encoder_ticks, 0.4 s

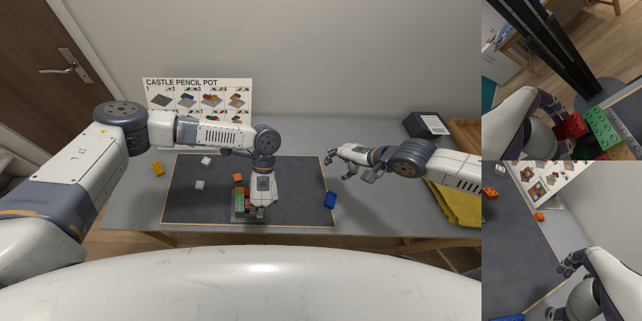R joints 77 86 -108 120 60 -28 18, 426 -336 142, 0 0 -100, 87 49 0, 55, tips 14 12 125, 24 81 126, 6 82 125, -10 40 66, -22 39 59. L joints 73 6 -102 91 109 -81 -99, 317 -51 123, 0 0 -100, 100 -2 0, 26, tips 15 -25 124, 24 -66 125, 6 -66 125, -10 -42 56, -22 -42 51. Torso joints 760. Base. Head -1 58. Camera 119 -1 697, 53 -1 -85, -2 -100 0
2920,3029,818,3418,2734,1731,2248,55,14,12,125,24,81,126,6,82,125,-10,40,66,-22,39,59,2876,2116,890,3081,3294,1123,916,26,15,-25,124,24,-66,125,6,-66,125,-10,-42,56,-22,-42,51,760,0,0,2048,2035,2707

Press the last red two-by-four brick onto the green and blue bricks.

2920,3029,818,3418,2735,1732,2248,55,14,11,125,24,82,126,6,81,125,-10,40,66,-22,39,59,2869,2110,885,3070,3293,1119,910,11,17,-47,118,22,-55,122,6,-56,121,-11,-43,56,-22,-42,51,760,0,0,2048,2035,2706
